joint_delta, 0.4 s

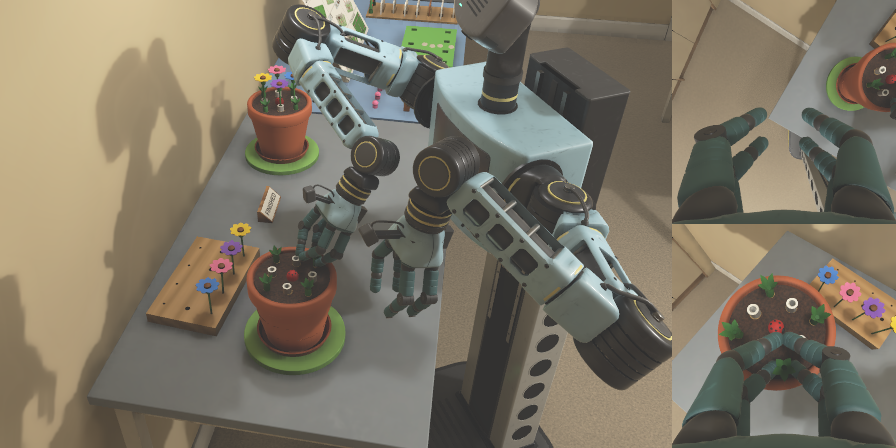R joints 117 19 -108 130 -111 77 20, 400 -5 191, 58 5 -82, 9 -100 0, 0, tips 19 -8 130, 19 5 130, -19 12 132, -19 -12 132. L joints 98 77 -59 131 -75 108 -33, 360 273 330, 26 -1 -96, 0 -100 0, 35, tips 19 26 131, 19 -26 131, -19 -26 131, -19 26 131. Torso joints 681. Base. Camera 686 914 1038, -27 -73 -63, -94 34 0

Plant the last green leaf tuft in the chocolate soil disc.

R500500500500500500500540t500474501i500527501m500520499r500480499 L500500500500500500500501t500500500i500500500m500500500r500500500 B500500500
